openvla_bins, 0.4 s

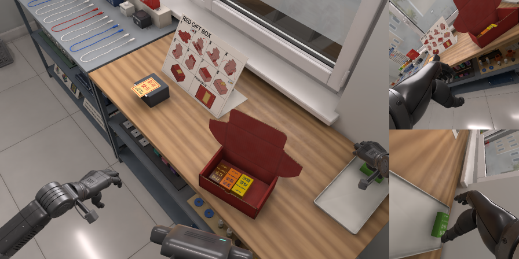R 622 123 1189, 45 38 81, -44 -69 57, 96, tips 15 -12 123, 21 105 124, 4 107 126, -12 107 121, -28 105 102. L -269 205 1048, 10 50 86, -54 75 -37, 65, tips 15 -7 124, 21 -86 126, 4 -86 125, -13 -87 122, -28 -90 109. Base. Camera 1115, -1 -63 -78

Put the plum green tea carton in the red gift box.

168 130 143 128 100 94 255 128 128 128 128 128 128 128 128 128 128 128 128 128 128 128 128 128 128 128 128 128 172 128 128 128 128 128 128 128 128 128 128 128 128 128 128 128 128 128 128
